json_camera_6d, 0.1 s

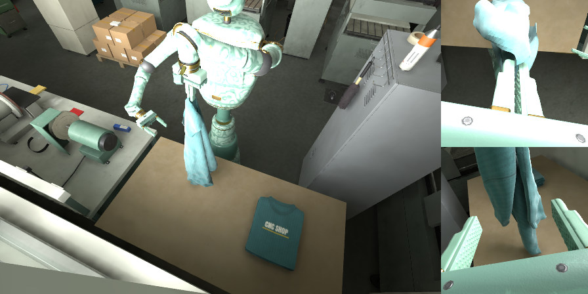R -347 -99 1167, 78 60 -17, -60 64 -48, 79. L -110 -189 774, -7 59 81, -86 -45 25, 3. Base. Camera 1283, 2 -58 -81
{"right": {"position": [-0.347, -0.099, 1.167], "rotation": [0.177, -0.478, -0.861, -0.597, 0.643, -0.480], "gripper": 0.079}, "left": {"position": [-0.110, -0.189, 0.774], "rotation": [-0.511, 0.674, -0.534, -0.857, -0.451, 0.251], "gripper": 0.003}, "base": [0.000, 0.000, 0.000]}

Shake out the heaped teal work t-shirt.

{"right": {"position": [-0.347, -0.099, 1.167], "rotation": [0.177, -0.478, -0.861, -0.597, 0.643, -0.480], "gripper": 0.079}, "left": {"position": [-0.111, -0.189, 0.773], "rotation": [-0.622, 0.618, -0.480, -0.781, -0.532, 0.328], "gripper": 0.000}, "base": [0.000, 0.000, 0.000]}
